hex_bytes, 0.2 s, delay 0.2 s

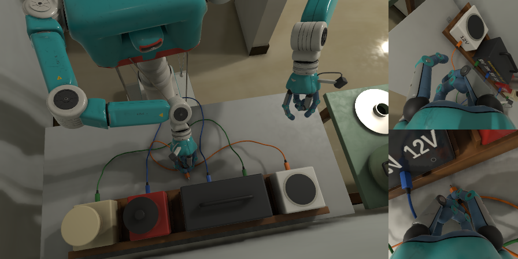R -20 814 145, 11 71 -70, -49 65 59, 0, tips 0 17 96, 5 0 121, 0 -16 69, -5 0 121. L 306 652 276, 11 75 -65, 15 -66 -74, 0, tips 0 -17 96, 21 0 123, 0 16 69, -21 0 123. Base. Camera 840, 0 94 33, 100 -1 0

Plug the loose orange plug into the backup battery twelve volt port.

80C7EE7E582D7378B6FFF800800800800800800800800800800800800800800800800800800FF1800800800800800800800800800800800800800800800
